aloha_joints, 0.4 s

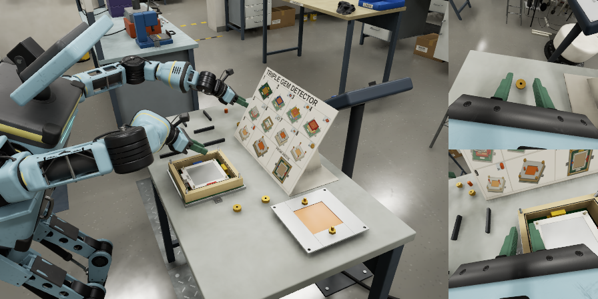R joints 131 8 -110 104 -136 67 97, 570 63 68, 74 20 -64, 27 -96 1, 25. L joints 119 44 -101 67 -127 40 56, 781 408 62, 78 15 -60, 19 -98 0, 42. Torso joints 389. Base. Camera 554 -1004 749, 7 84 -54, 99 -12 -5
[2.076, 0.772, -1.766, 1.166, -2.222, 0.705, 0.971, 0.38, 2.280, 0.141, -1.911, 1.808, -2.374, 1.177, 1.692, 0.23, 0.389, 0.000, 0.000, 0.000]

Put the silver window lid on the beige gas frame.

[2.077, 0.773, -1.766, 1.167, -2.222, 0.706, 0.971, 0.38, 2.291, 0.146, -1.900, 1.808, -2.357, 1.180, 1.679, 0.23, 0.389, 0.000, 0.000, 0.000]
